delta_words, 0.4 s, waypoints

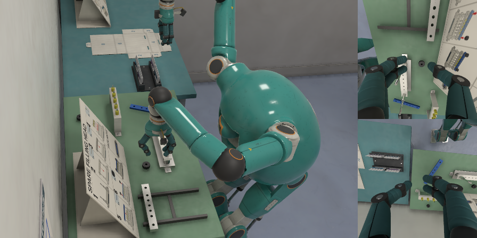R 17 913 1552, 0 100 0, 35 0 -94, 22, tips 0 -20 145, 12 19 147, -12 19 147. L 14 1050 1041, 1 100 1, -98 1 -21, 42, tips 0 30 145, 12 -29 146, -12 -29 146. Base. Camera 1202, 6 65 76, 100 -8 0

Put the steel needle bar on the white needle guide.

R right 0 tipaway 0 open 1t500500500i500500500m500500500 L left 15 down 26 near 112 tipaway 0 open 1t500499500i500500500m500501500 B500500500
